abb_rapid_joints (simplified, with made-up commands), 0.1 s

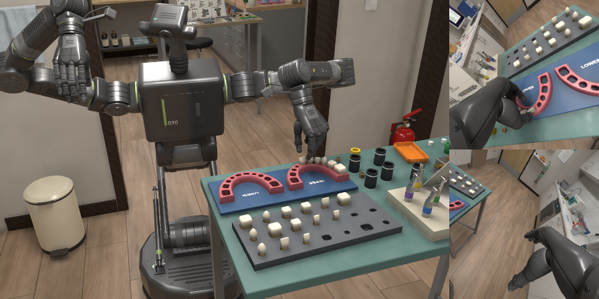R joints 153 58 -81 109 -75 107 -126, 379 -255 287, 0 0 -100, 100 0 0, 96, tips 15 -12 123, 21 106 124, 4 106 125, -13 107 122, -28 104 102. L joints 130 70 -95 120 81 -93 68, 459 316 76, -12 -4 -99, -93 -33 13, 14, tips 15 -25 124, 15 -66 125, 7 -43 65, -10 -40 58, -22 -40 53. Torso joints 158. Base. Camera 1396 -35 617, -87 12 -47, 15 99 -4
T_ROB_R: MoveAbsJ [153.4,58.3,-81.3,109.2,-75.0,107.2,-126.1], v10, fine, tool0;
T_ROB_R: g_MoveTo 96.0;
T_ROB_R: Set_thumb [15.0,-12.1,123.1];
T_ROB_R: Set_index [21.1,105.7,124.2];
T_ROB_R: Set_middle [3.9,106.3,125.3];
T_ROB_R: Set_ring [-12.5,106.7,121.6];
T_ROB_R: Set_little [-28.2,104.4,102.2];
T_ROB_L: MoveAbsJ [130.2,69.6,-95.3,120.1,81.5,-93.2,67.6], v10, fine, tool0;
T_ROB_L: g_MoveTo 14.3;
T_ROB_L: Set_thumb [14.7,-25.5,124.5];
T_ROB_L: Set_index [15.4,-66.1,125.1];
T_ROB_L: Set_middle [6.7,-43.5,65.1];
T_ROB_L: Set_ring [-10.1,-40.3,58.3];
T_ROB_L: Set_little [-21.7,-40.1,52.5];
Set_torso [157.7];
Set_base [0.0,0.0,0.0];

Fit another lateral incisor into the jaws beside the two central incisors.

T_ROB_R: MoveAbsJ [153.3,58.3,-81.3,109.2,-75.1,107.2,-126.1], v10, fine, tool0;
T_ROB_R: Set_thumb [14.9,-12.0,123.1];
T_ROB_L: MoveAbsJ [129.3,66.2,-94.9,114.3,80.3,-91.1,63.5], v300, fine, tool0;
T_ROB_L: g_MoveTo 16.9;
T_ROB_L: Set_thumb [14.8,-24.5,124.5];
T_ROB_L: Set_index [15.2,-68.9,125.1];
T_ROB_L: Set_middle [6.7,-43.4,72.1];
T_ROB_L: Set_ring [-10.2,-40.6,62.4];
T_ROB_L: Set_little [-20.9,-38.9,57.0];
Set_base [0.0,0.2,0.0];
